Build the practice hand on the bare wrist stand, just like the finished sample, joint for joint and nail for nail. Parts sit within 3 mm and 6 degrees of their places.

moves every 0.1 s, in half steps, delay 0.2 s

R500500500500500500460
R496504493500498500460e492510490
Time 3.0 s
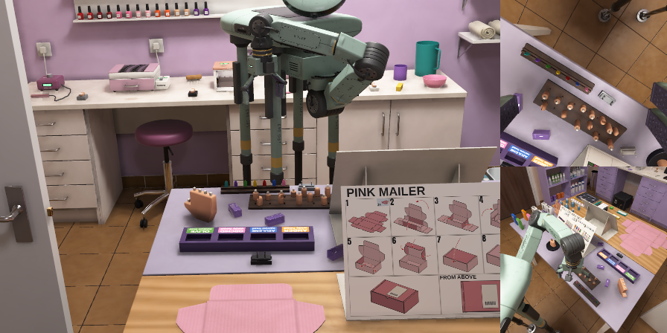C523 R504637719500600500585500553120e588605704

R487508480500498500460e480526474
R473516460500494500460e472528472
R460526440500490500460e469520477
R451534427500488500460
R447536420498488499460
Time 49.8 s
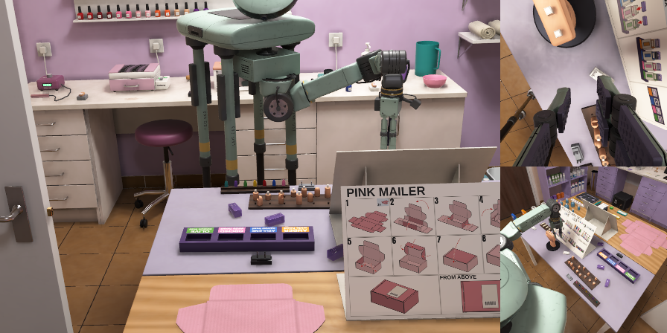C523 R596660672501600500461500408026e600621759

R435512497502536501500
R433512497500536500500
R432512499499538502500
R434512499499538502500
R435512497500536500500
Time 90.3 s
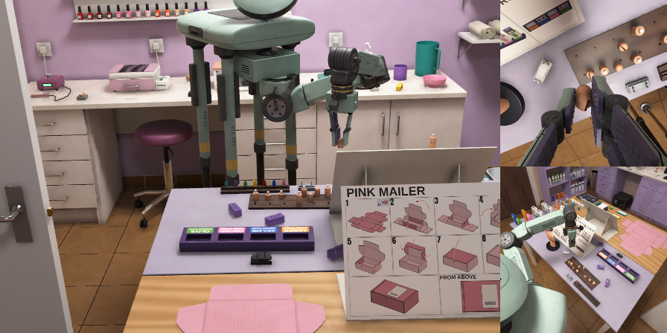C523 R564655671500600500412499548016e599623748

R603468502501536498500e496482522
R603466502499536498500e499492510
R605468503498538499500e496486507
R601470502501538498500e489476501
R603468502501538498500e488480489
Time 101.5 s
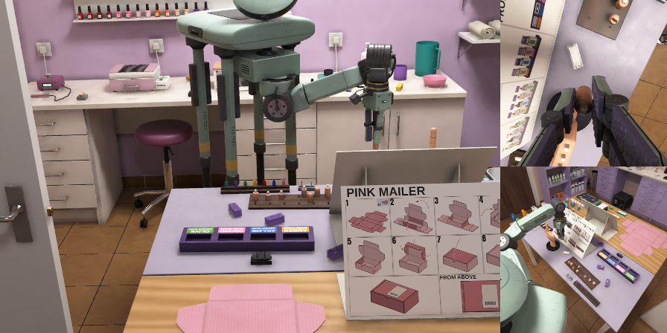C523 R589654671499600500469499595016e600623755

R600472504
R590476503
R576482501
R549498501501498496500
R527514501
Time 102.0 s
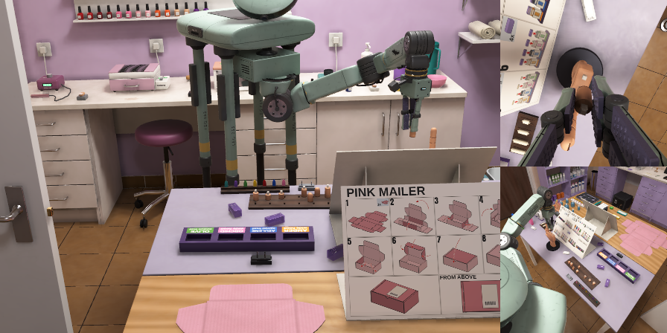C523 R616646672498600500468500595016e599621753

R511520499
R502516499
R501508498
hold
R498502499
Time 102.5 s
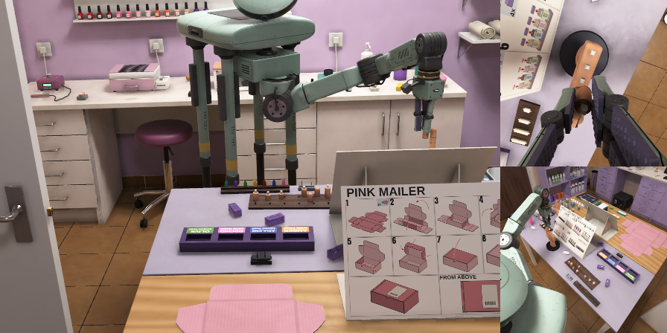C523 R624649672500600500468500595016e599622752

hold
R500500500
hold
R500502500
R500508500
R501516498500502500500
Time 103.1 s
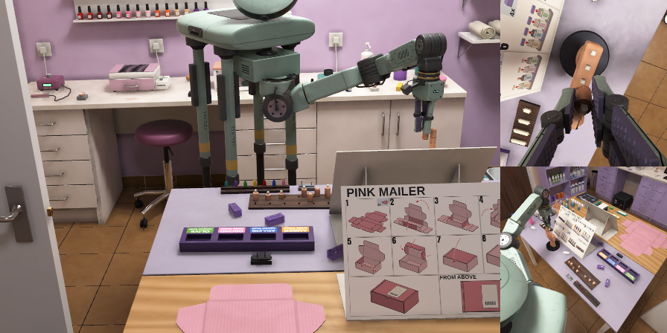C523 R624649672500600500468500595016e599623752

R501524498
R502526501
R502524501
R500522500
R500518500
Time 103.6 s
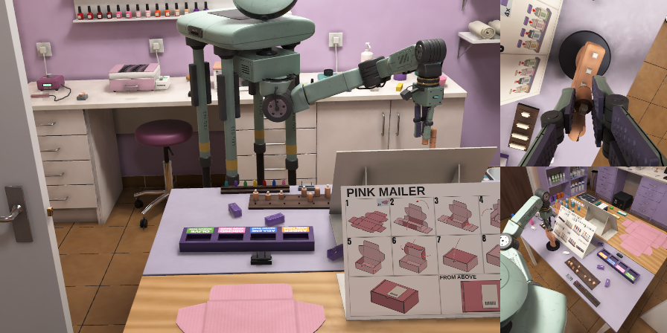C523 R624654672500600500468500595016e600625753

R500514500
R500512500
R500512500
R500510500
R500508500e498492506
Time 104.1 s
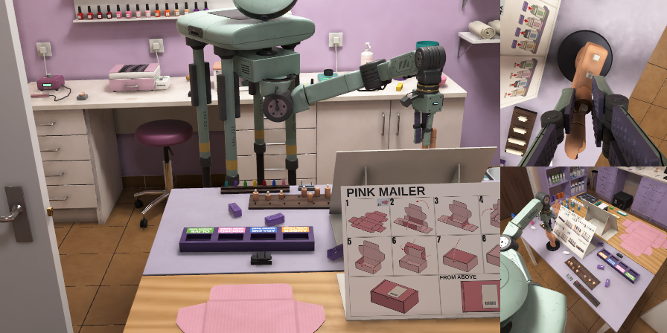C523 R624658672500600500468500595016e602628754

R500506500e496486507
R500504500e497488505
Re497494503
hold
hold
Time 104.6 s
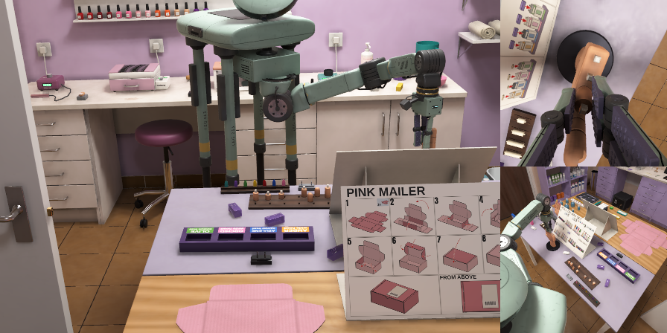C523 R624660672500600500468500595016e601626755

hold
R500500500500500500510
hold
hold
hold
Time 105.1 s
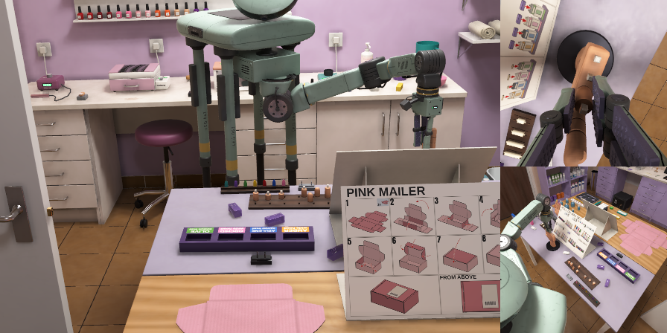C523 R624661672500600500468500595020e601626755

hold
hold
R500486500
R500472500
R494460500
R487462503
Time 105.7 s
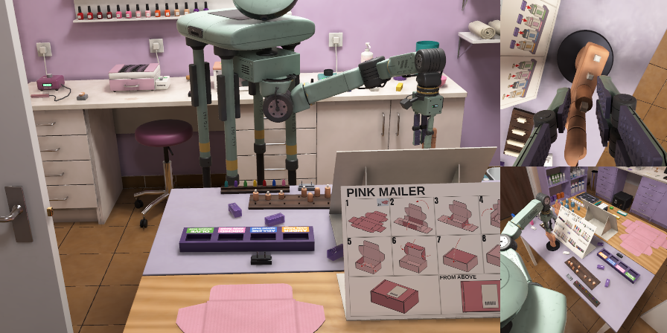C523 R624659672500600500468500595026e601625755

R468480504500498500500
R447498505
R424512507500496500500
R409522509
R402528511499496502500
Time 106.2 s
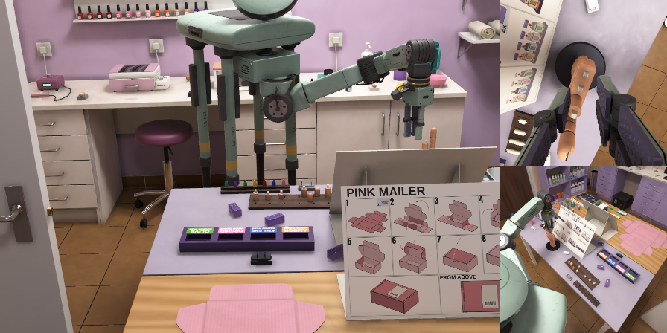C523 R615653673500600500467500594026e600621756

R400528511501494502500
R402528509
R400528509499496502500
R400530511499496502500
R404528510499496502500
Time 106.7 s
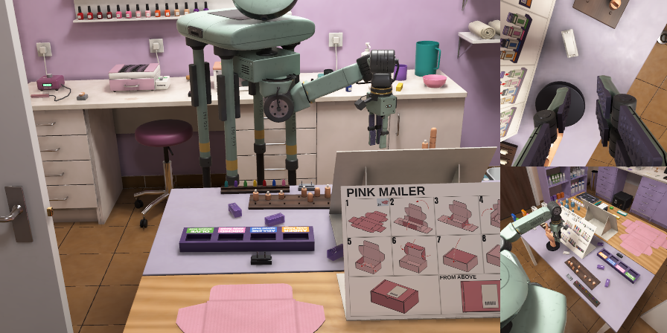C523 R588661676501600500463500593026e601622762

R400528509499496502500
R402528509501494502500
R402532509501494502500
R404538510e499510465
R407542509499496502500e504528453
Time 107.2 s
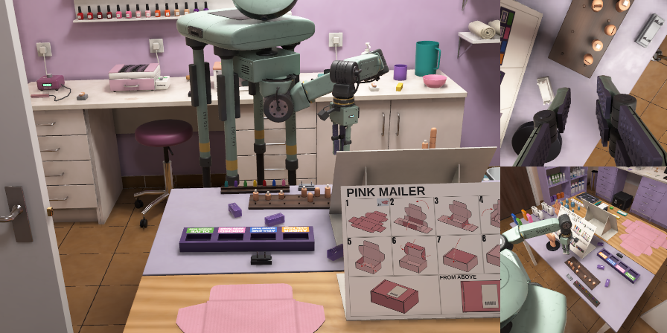C523 R561669679501600500459500591026e600620760

R411546508499494502500e500522452
R417552507
R430556508500498500500
R453550506499498502500
R477540502499498502500
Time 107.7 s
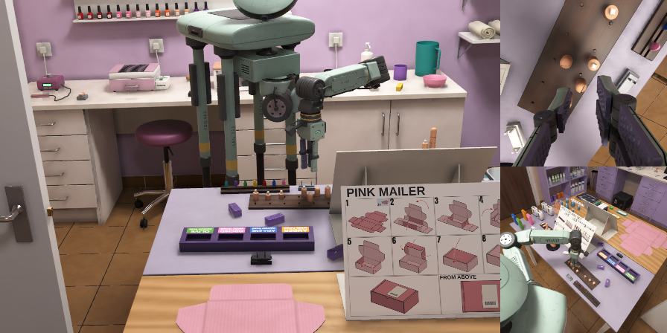C523 R537681681501600500455500590026e599624748

R492528500
R498518499
R500508500
hold
hold
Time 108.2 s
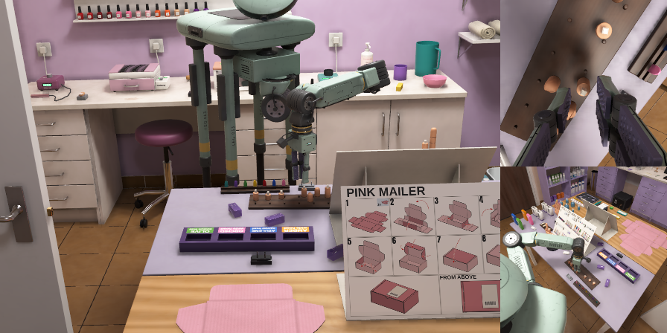C523 R532690682500600500454500589026e598626743

hold
R500510500500508500500
R502520501500514500500
R502528501500512500500
R502532501500506500500
R500530500
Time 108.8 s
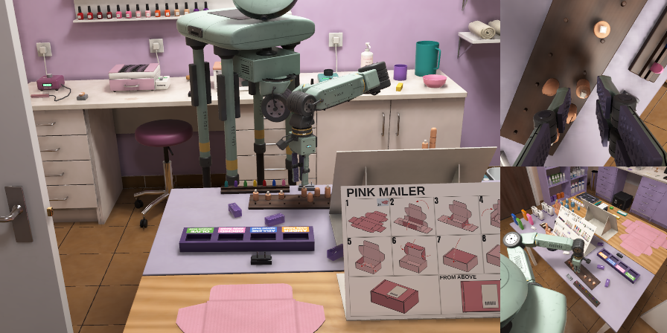C523 R532692682500600500458500591027e599628743

R498528499
R500520500
R500512500
R500506500
R500502500
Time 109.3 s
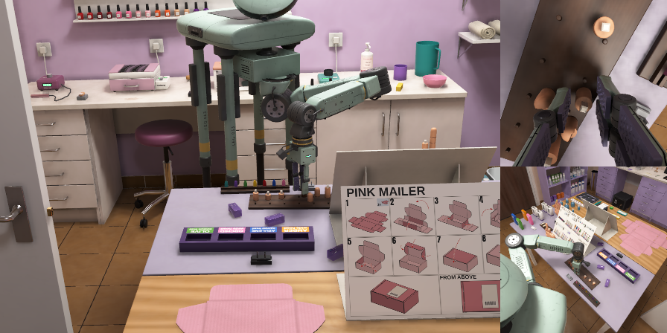C523 R533700682500600500462500592026e600631742

hold
hold
R500500500500502500473
hold
R500500500500500500500
hold
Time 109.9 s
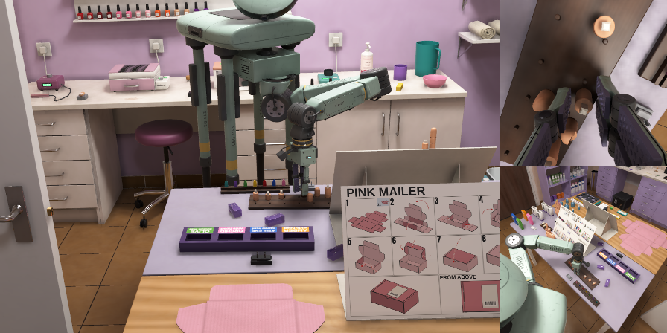C523 R533701682500600500462500593023e600632742

hold
hold
hold
hold
hold
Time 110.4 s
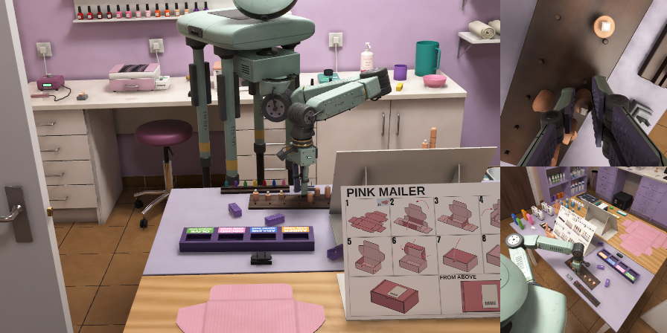C523 R533701682500600500462500593016e600632742

hold
R500486500
R502468501
R515446500
R530428497
R543418495
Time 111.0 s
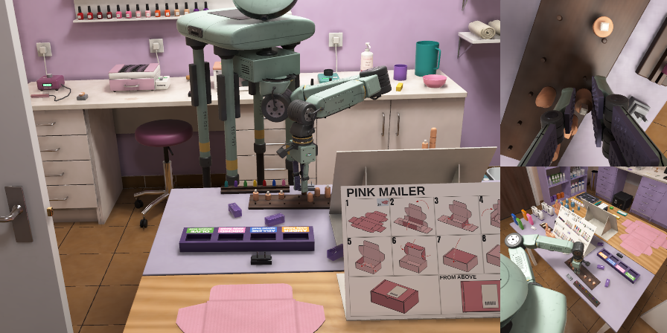C523 R533697682500600500462500593016e599630743

R555414494500502500500
R564418492
R572422492
R581436492
R587444490501502498500
